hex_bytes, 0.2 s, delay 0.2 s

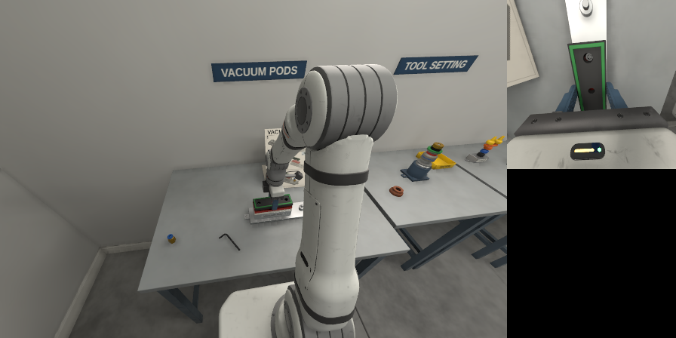R 80 599 469, 0 100 0, 14 0 -99, 54. Base. Camera 691, 0 67 75, 100 0 0

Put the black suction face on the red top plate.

8008028598008008009A2800800800
